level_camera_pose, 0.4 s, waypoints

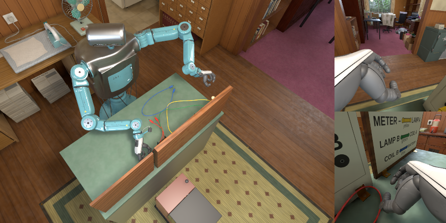R -67 1267 425, 58 75 -31, -48 0 -88, 15, tips 18 26 107, 17 68 108, 6 43 74. L 366 1134 912, 52 71 -48, -68 1 -73, 14, tips 17 -26 107, 17 -68 108, 6 -43 75. Base. Camera 1294, 4 86 51, 100 -4 0
R483817356558575469452500412015t500500500i500500500m500500500 L591784478552571452432501427014t500500500i500500500m500500500 B500500500

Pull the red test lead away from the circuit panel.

R491822351555576465446500416015t500499500i500501500 L591784478552571452432501427015m500500499 B500499500
